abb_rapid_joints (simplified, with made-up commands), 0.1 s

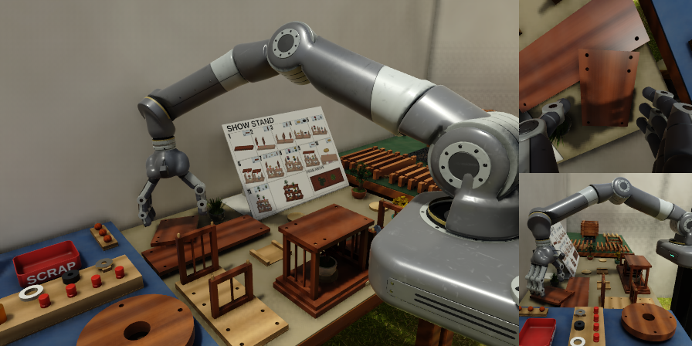R joints 10 64 30 57 -50 84 -53, 751 51 68, -11 3 -99, 71 70 -6, 121, tips 0 -74 176, 30 71 178, 0 71 178, -30 71 178. Torso joints 714. Base. Camera -24 625 524, 60 -72 -35, -78 -63 -3
MoveAbsJ [10.4,64.2,29.7,57.3,-50.1,83.7,-52.7], v10, fine, tool0;
g_MoveTo 120.8;
Set_thumb [0.0,-73.5,175.6];
Set_index [30.3,71.2,178.3];
Set_middle [0.0,70.6,178.3];
Set_ring [-30.3,70.5,178.2];
Set_torso [714.5];
Set_base [0.0,0.0,0.0];

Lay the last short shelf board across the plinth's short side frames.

MoveAbsJ [10.2,64.9,29.6,57.0,-50.0,83.1,-52.5], v30, fine, tool0;
g_MoveTo 121.1;
Set_thumb [0.0,-73.0,175.4];
Set_index [30.3,71.5,178.2];
Set_middle [0.0,70.7,178.1];
Set_ring [-30.3,70.7,178.0];
Set_base [0.1,0.0,0.0];
